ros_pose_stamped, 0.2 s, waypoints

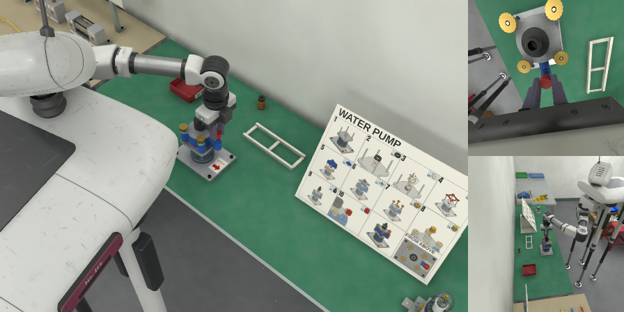R 606 -46 161, 0 1 -100, 97 -23 -1, 20. Base. Camera -206 -543 1250, 55 30 -78, 47 -88 -1
pose: {position: {x: 0.6063, y: -0.0456, z: 0.1606}, orientation: {x: -0.784, y: -0.621, z: -0.001, w: 0.004}}
gripper: {position: 0.0202}
base: {forward: 0.0000, left: 0.0000, turn_left: 0.000}

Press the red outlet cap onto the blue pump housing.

pose: {position: {x: 0.6072, y: -0.0450, z: 0.1455}, orientation: {x: -0.784, y: -0.621, z: -0.001, w: 0.004}}
gripper: {position: 0.0104}
base: {forward: -0.0005, left: -0.0003, turn_left: 0.000}
